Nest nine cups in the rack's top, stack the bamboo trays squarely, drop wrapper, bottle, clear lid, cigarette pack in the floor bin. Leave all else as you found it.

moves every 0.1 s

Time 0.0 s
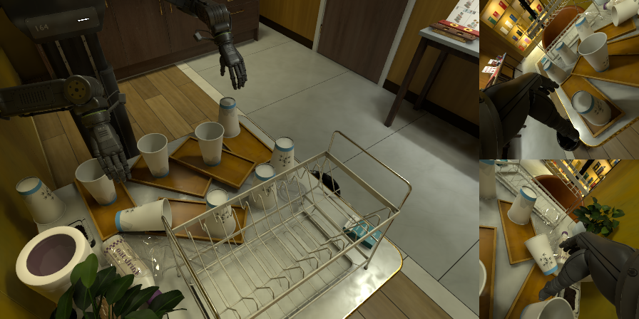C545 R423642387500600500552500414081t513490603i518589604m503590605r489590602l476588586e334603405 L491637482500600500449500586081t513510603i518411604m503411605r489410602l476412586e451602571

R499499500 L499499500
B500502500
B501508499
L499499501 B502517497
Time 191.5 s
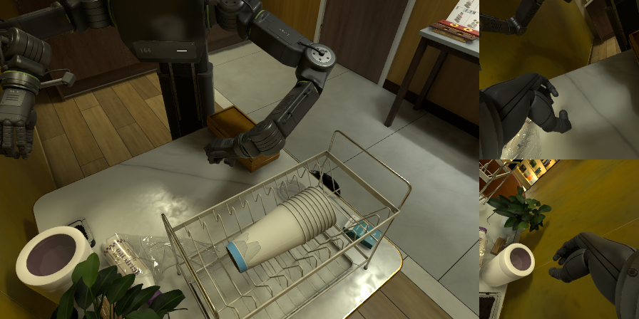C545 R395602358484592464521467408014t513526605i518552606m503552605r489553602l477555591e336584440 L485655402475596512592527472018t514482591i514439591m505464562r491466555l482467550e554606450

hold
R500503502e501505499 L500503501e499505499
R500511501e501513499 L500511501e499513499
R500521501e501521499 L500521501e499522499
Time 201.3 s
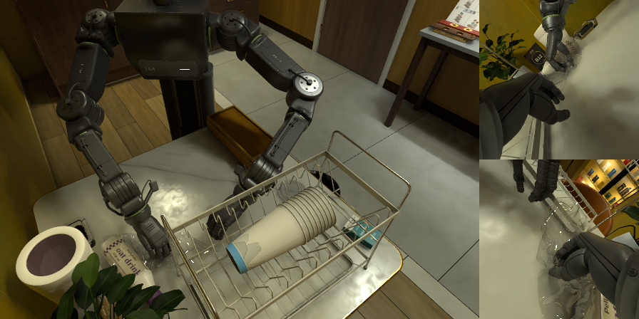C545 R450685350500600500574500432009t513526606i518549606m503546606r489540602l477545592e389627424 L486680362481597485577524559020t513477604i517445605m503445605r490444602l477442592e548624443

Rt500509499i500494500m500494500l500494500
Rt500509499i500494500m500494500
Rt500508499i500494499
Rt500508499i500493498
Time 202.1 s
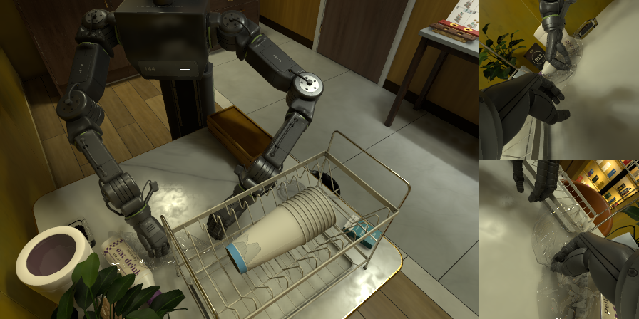C545 R450686350500600500574500432000t513534605i519543606m503540606r489539602l477540592e389627424 L486680362481597485577524559020t513477604i517445605m503445605r490444602l477442592e548624443

Ri496475486
hold
R499497502
R499488502e496492497
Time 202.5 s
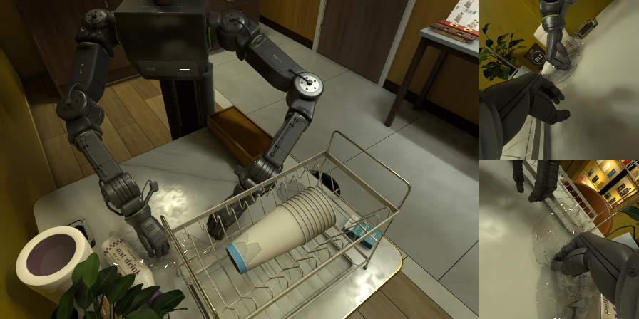C545 R450685350500600500574500432000t513535605i518543606m503540606r489539602l477540592e388627424 L486680362481597485577524559020t513477604i517445605m503445605r490444602l477442592e548624443

R500477502
R500467502
R502462504
R504457505 L499499501
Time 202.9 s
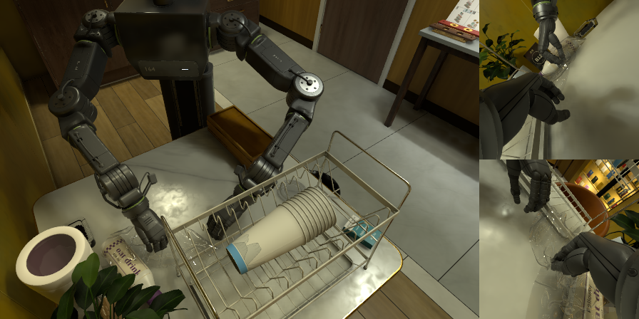C545 R450676351500600500574500432000t513536605i518544606m503539606r489539602l477540592e385622422 L486680362481597485577524559020t513477604i517445605m503445605r490444602l477442592e548624443

R505455505
R505455506
R504456507e494478496
R502458509e493478496
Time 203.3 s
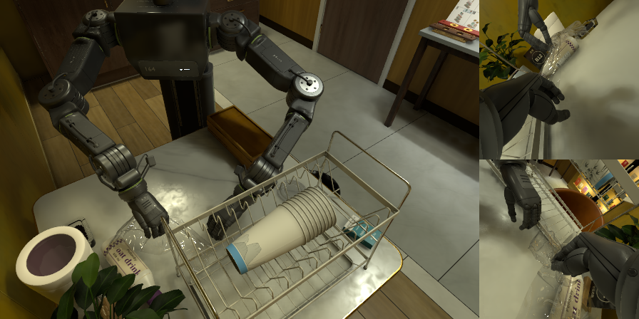C545 R452661352500600500573500432000t513536605i518544606m503539606r489539602l477540592e382615421 L486680362481597486577524559020t513477604i517445605m503445605r490444602l477442592e548624443

R501461511
R499463512
R498465512
R497466512
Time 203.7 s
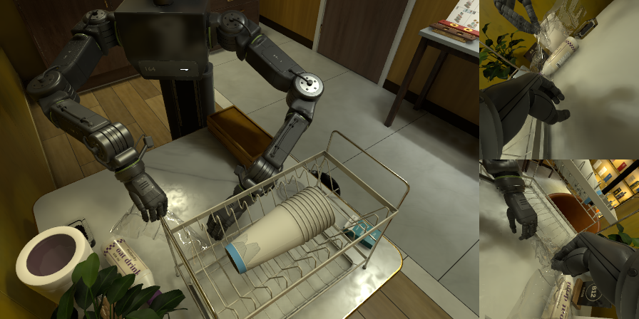C545 R453649355500600500573500432000t513537604i519545606m503540606r489539602l477540592e379609420 L486681362481597486577524559020t513477604i517445605m503445605r490444602l478442592e548624443

R497467513
R497468512
R498470511 Ll499500500
R498472510
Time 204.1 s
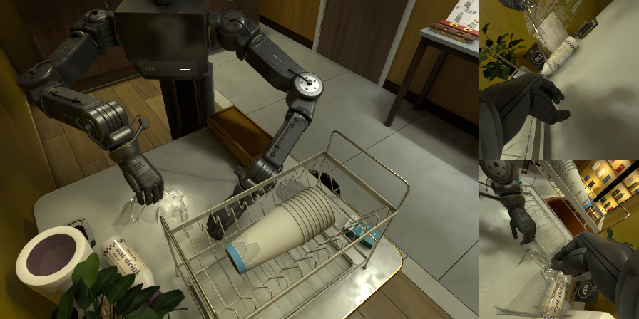C545 R452638359500600500574500432000t513537604i519545606m503540606r489539602l477540592e375604420 L486680362481597485577524559020t513477604i517445605m503445605r490444602l477442592e548624443

R498479509
R499486506 Ll499500500
hold
Ll499500500
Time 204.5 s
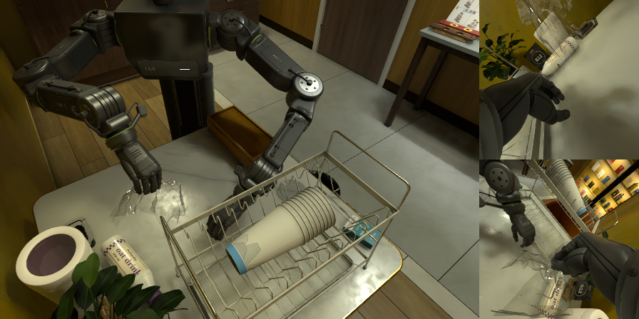C545 R452632361500600500574500432000t513537604i519545606m503540606r489539602l477540592e374602420 L486680362481597485577524559020t513477604i517445605m503445605r490444602l477442592e548624443

L499499501
hold
hold
hold
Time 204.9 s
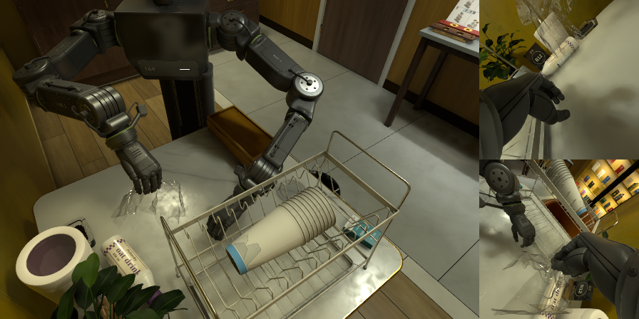C545 R452632361500600500574500432000t513537604i519545606m503540606r489539602l477540592e375602420 L486680362481597485577524559020t513477604i517445605m503445605r490444602l476442592e548624443

hold
hold
Ll501500500
hold
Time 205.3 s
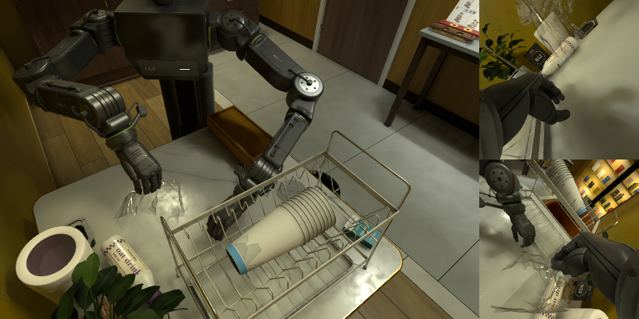C545 R452632361500600500574500432000t513537604i519545606m503540606r489539602l477540592e375602420 L486680362481597485577524559020t513477604i517445605m503445605r490444602l477442592e548624443

hold
hold
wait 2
L494493511500499500500
L491484519499498500500
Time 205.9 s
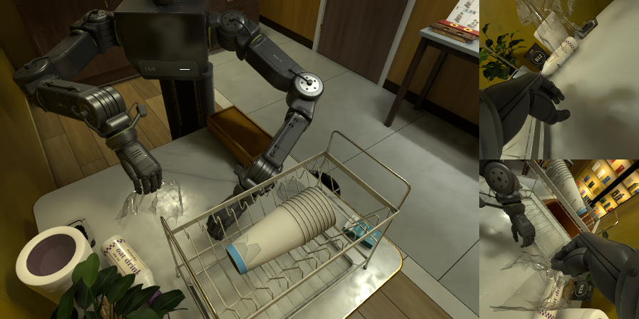C545 R452632361500600500574500432000t513537604i519545606m503540606r489539602l477540592e375602420 L486680363481597486577524559020t513477604i517445605m503445605r490444602l477442592e548623444

L498465520499494501500
L509448515498490502500
R499499502 L520436509498487503500
L525432506498486503500
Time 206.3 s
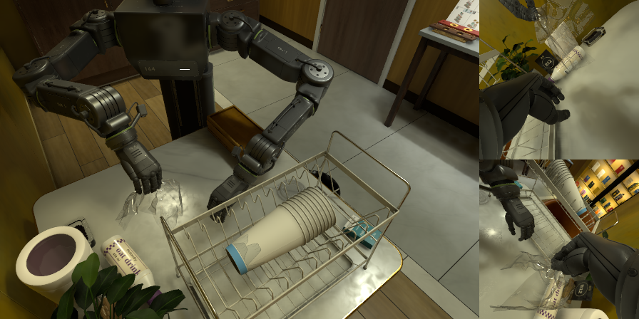C545 R452632361500600500574500432000t513537604i519545606m503540606r489539602l477540592e375602420 L488665368481596481570526566020t513477604i517445605m503445605r490444602l477442592e556615449

L526431503498486503500
L526430502497485502500
L526430502497485502500
L527430503497485502500e512476518
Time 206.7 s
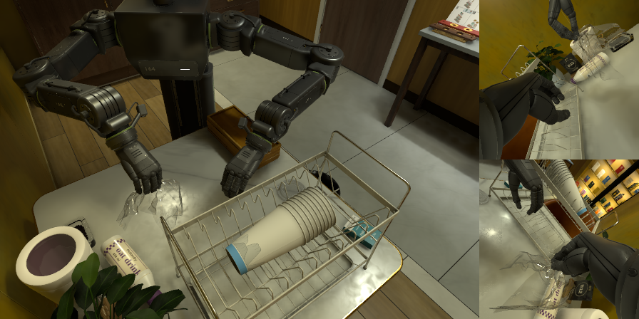C545 R452632361500600500574500432000t513537604i519545606m503540606r489539602l477540592e374602420 L497641368482595475557531576020t513477604i517445605m503445605r490444602l477442592e562607457

L527430503497485502500
L526430503497485502500
L525432502497486502500
L524436502497487501500
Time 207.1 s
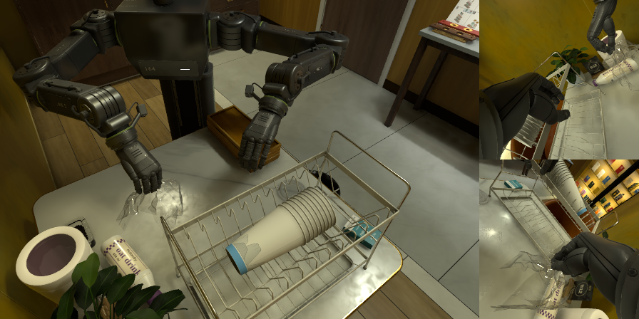C545 R452632361500600500574500432000t513537604i519545606m503540606r489539602l477540592e374602420 L507618368485594469542535584020t513477604i517445605m503445605r490444602l477442592e565600462

L520447502497489501500
L514461502498492501500
L508477502499495500500
R498499503
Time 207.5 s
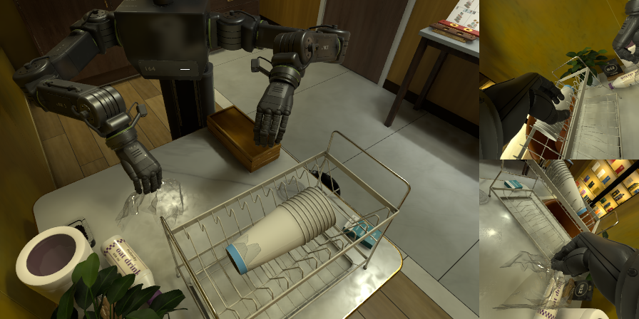C545 R452632361500600500574500432000t513537604i519545606m503540606r489539602l477540592e374602420 L513603369487593465532537587020t513477604i517445605m503445605r490444602l477442592e565597463

R494499510
R489497520e481496504
R480496533e468496508
R472494544500501500500
